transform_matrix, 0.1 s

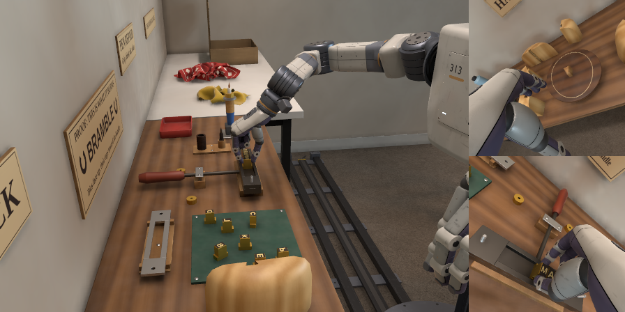R 512 -312 66, 0 0 -100, 98 -22 0, 7, tips 16 30 124, 16 60 125, 7 45 63, -10 43 56, -22 42 51. L 490 400 271, 0 0 -100, -100 0 0, 96, tips 15 12 123, 21 -106 124, 4 -106 125, -13 -107 122, -28 -104 102. Base. Camera 818 654 539, -25 -87 -42, -96 29 -3
right matrix: 0.219 0.976 -0.003 0.512 0.976 -0.219 -0.003 -0.312 -0.004 -0.002 -1.000 0.066; gripper: 0.007; thumb: 0.016 0.030 0.124; index: 0.016 0.060 0.125; middle: 0.007 0.045 0.063; ring: -0.010 0.043 0.056; little: -0.022 0.042 0.051
left matrix: 0.000 -1.000 0.000 0.490 -1.000 0.000 0.000 0.400 0.000 0.000 -1.000 0.271; gripper: 0.096; thumb: 0.015 0.012 0.123; index: 0.021 -0.106 0.124; middle: 0.004 -0.106 0.125; ring: -0.013 -0.107 0.122; little: -0.028 -0.104 0.102
base: 0.000 0.000 0.000

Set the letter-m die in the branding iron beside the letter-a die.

right matrix: 0.219 0.976 -0.005 0.512 0.976 -0.219 -0.003 -0.312 -0.004 -0.004 -1.000 0.065; gripper: 0.000; thumb: 0.016 0.029 0.124; index: 0.016 0.061 0.126; middle: 0.007 0.044 0.063; ring: -0.011 0.042 0.056
